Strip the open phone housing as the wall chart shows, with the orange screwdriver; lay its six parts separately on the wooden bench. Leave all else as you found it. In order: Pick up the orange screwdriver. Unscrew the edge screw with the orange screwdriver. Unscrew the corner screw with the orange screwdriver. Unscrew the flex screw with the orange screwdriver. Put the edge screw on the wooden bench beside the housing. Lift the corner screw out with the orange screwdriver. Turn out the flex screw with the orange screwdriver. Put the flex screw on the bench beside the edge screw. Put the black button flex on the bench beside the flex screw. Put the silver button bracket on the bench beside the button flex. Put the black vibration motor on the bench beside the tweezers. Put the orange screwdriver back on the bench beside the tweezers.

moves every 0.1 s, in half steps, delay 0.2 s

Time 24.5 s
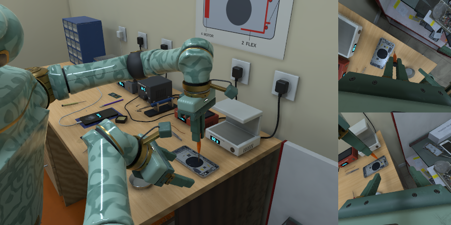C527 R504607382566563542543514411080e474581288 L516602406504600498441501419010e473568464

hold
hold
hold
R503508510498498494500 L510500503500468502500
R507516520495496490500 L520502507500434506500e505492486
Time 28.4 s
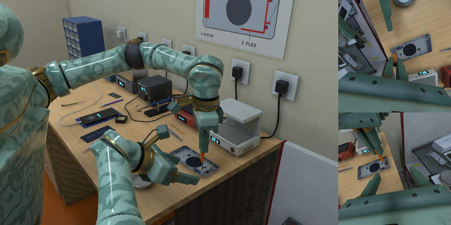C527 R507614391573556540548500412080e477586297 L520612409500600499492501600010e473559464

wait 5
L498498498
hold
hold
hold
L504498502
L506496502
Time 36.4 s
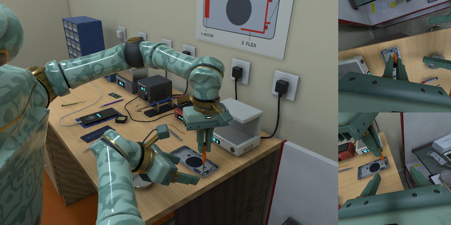C527 R507614391573556540548500412080e477586297 L521613410500600500400500491010e472558463

L500498500500612502500
L502498500500612500500
L500500500500596500500
L500498500500574500500
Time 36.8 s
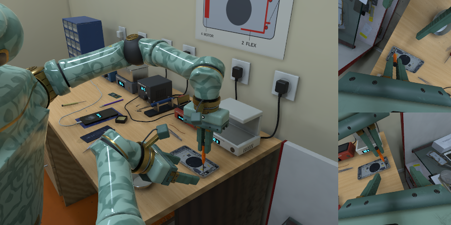C527 R507614391573556540548500412080e477586297 L521613409500600500425500566010e472556463

L500500500500544500500
L500500500
hold
hold
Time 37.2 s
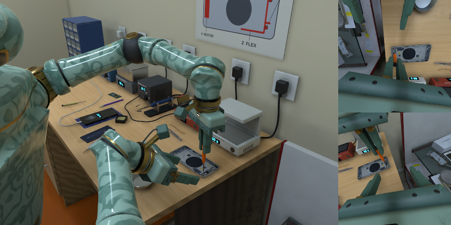C527 R507614391573556540548500412080e477586297 L521613409500600500462500593010e472554462

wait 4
L498502500
L498504500500476500500
L498504500500432500500
L498504500500400500500
L498504500500386500500
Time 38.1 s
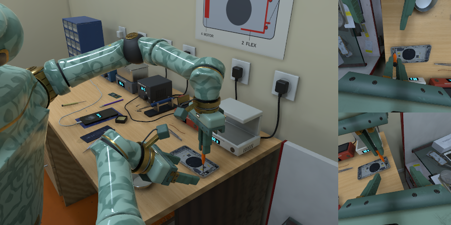C527 R507614391573556540548500412080e477586297 L521614409500600500456500590010e472555462

L498504500500386500500
L500506500500386500500
L500506500500386500500
L500506500500386500500
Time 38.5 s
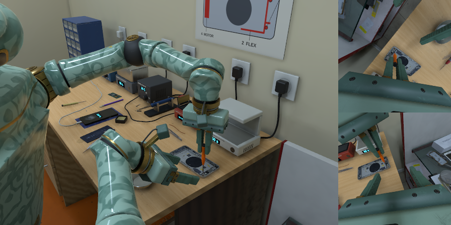C527 R507614391573556540548500412080e477586297 L520614409500600500406500534010e472557463

L500506500500386500500
L500506500500386500500
L500506500500386500500
L500506500500386500500
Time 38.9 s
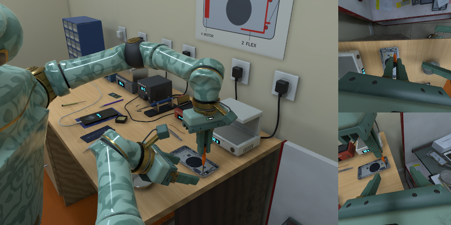C527 R507614391573556540548500412080e477586297 L520614409500600500411500454010e473559463

L500506500502386500500
L500506500502386500500
L500506500500386500500
L500506502500386500500
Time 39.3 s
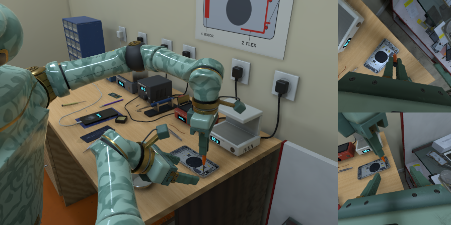C527 R507614391573556540548500412080e477586297 L520614409500600499473500404010e473561464

L500504502500386502500
L500504502500386502500
L500504500500386502500
L500504500500386502500
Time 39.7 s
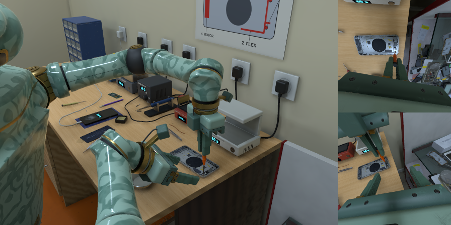C527 R507614391573556540548500412080e477586297 L520614409500600499553499415010e473564464

L500504500500386502500
L500504500500386502500
L500504500500386502500
L500502500500388500500
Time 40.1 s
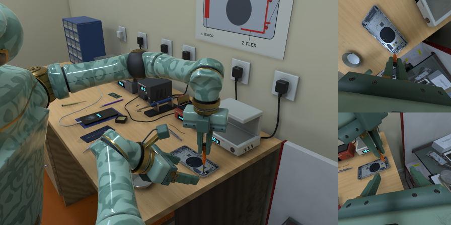C527 R507614391573556540548500412080e477586297 L521614409500600500598500481010e474568463

L500502500500396500500
L500502500500412500500
L500502500500440500500
L500502500500472500500
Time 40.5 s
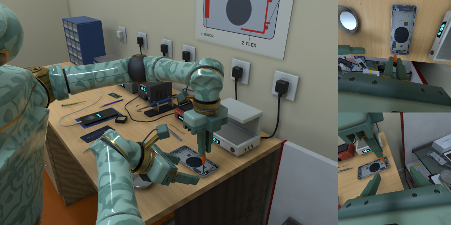C527 R507614391573556540548500412080e477586297 L521614409500600500582500557010e474571463

hold
hold
hold
hold
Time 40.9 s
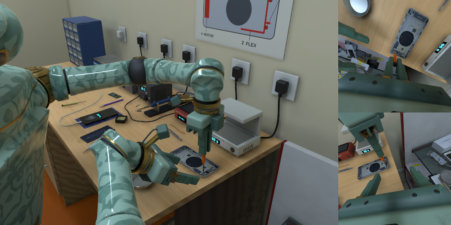C527 R507614391573556540548500412080e477586297 L521614409500600500563500578010e474573463

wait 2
L500496500
L500494500500510500500
L498494500500546500500
L498498500500586500500
L498500498500606500500
L498500498500610500500
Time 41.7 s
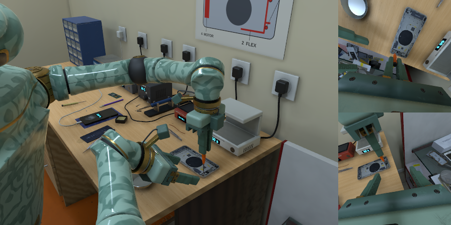C527 R507614391573556540548500412080e477586297 L521613409500600500573500569010e474571463

L498498500500610500500
L500498500500610500500
L500498500500610500500
L498498500500612500500
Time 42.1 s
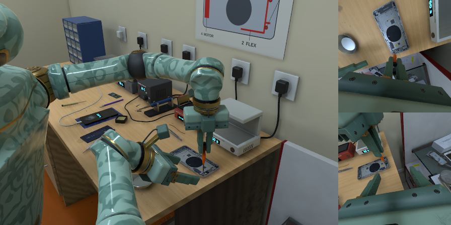C527 R507614391573556540548500412080e477586297 L521613409500600500600500497010e474567463

L498498500500610500500
L498500500500610500500
L500500500500610500500
L498498502500610500500
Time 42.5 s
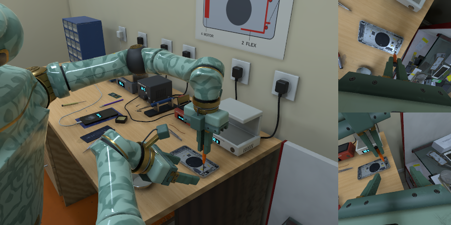C527 R507614391573556540548500412080e477586297 L520613409500600500568500426010e473563463

L498498502500612500500
L500498502498610500500
L500498500498610500500
L500498500500612500500
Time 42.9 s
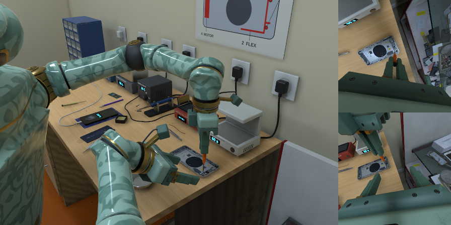C527 R507614391573556540548500412080e477586297 L520613409500600500494500400010e473560463

L498498500500612500500
L500500500500612500500
L500500502500610500500
L500500502500610500500
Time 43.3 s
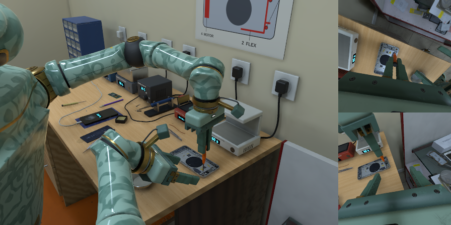C527 R507614391573556540548500412080e477586297 L520613409500600500424500435010e472557463

L500498500500610500500
L500498500500610500500
L500498500500610500500
L500500500500610500500
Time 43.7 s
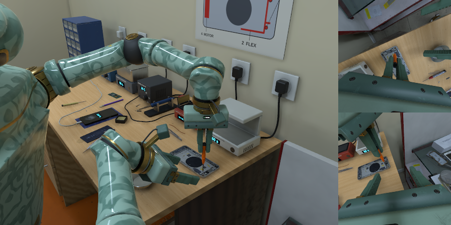C527 R507614391573556540548500412080e477586297 L520613410500600500400500510010e472555463

L500500500500610500500
L500500500500608500500
L500498500500594500500
L500498498500572500500
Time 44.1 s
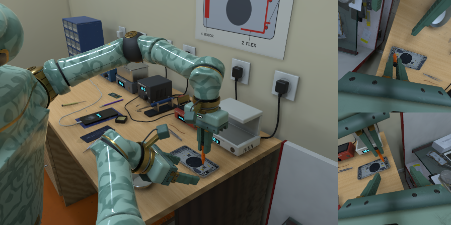C527 R507614391573556540548500412080e477586297 L521613410500600500437500578010e471553462

L500500500500540500500
hold
L500500500500502500500
hold
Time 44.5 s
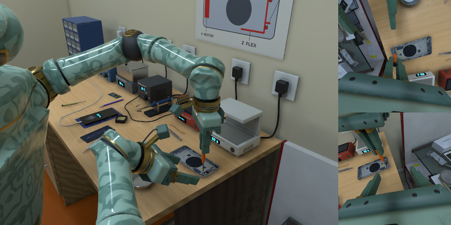C527 R507614391573556540548500412080e477586297 L521613409500600500485500599010e471552462

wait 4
L498502500
L498502500500476500500
L500504500500434500500
L500504500500402500500
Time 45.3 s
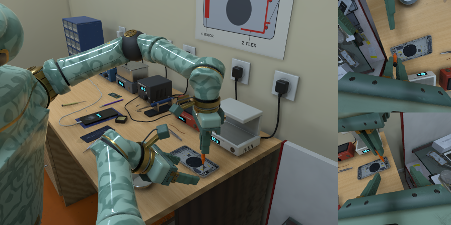C527 R507614391573556540548500412080e477586297 L521613409500600500485500599010e471552462

L498504500500392500500
L498502500500390500500
L498504500500390500500
L498504502498388500500
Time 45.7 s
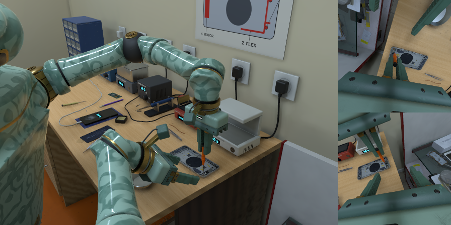C527 R507614391573556540548500412080e477586297 L521614409500600500426500567010e472553462

L498504502498388500500
L498504500500390500500
L498506500502390502500
L498506500502390500500
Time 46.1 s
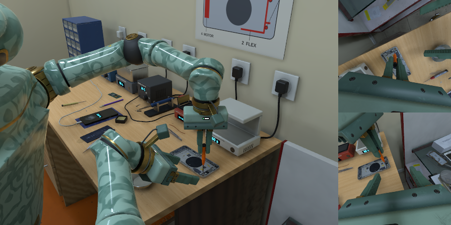C527 R507614391573556540548500412080e477586297 L520614410500600499400500493010e472555463

L498506500500390500500
L498506500500390500500
L500506500500388502500
L500506500500388502500
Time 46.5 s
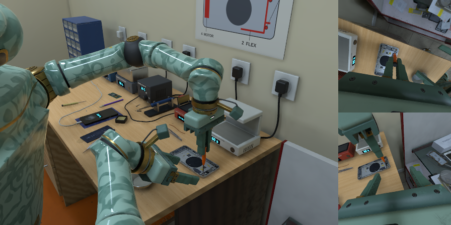C527 R507614391573556540548500412080e477586297 L520614409501600499435500424010e472557463

L500504500500388502500
L498504500500390502500
L498506502500390502500
L498504500500390502500
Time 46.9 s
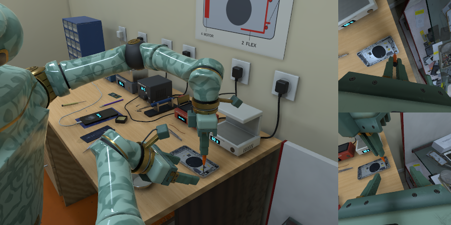C527 R507614391573556540548500412080e477586297 L520614409500600499510499401010e473559463

L500504500502390502500
L500504500502390502500
L500504500500390502500
L500504502500390500500
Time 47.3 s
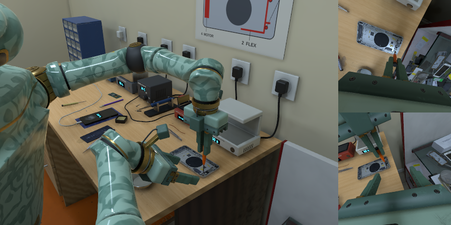C527 R507614391573556540548500412080e477586297 L520614409500600500578500438010e473562464

L500504502500390502500
L500502502500390502500
L500502500500388502500
L500502500500400500500
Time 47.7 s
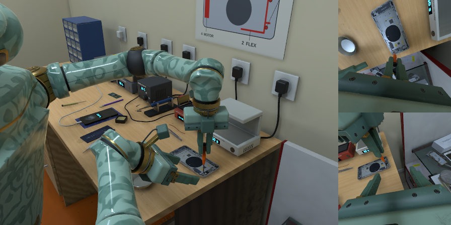C527 R507614391573556540548500412080e477586297 L521614409500600500599500513010e474565463

L498502500500416500500
L500502500500442500500
hold
L500502500500494500500
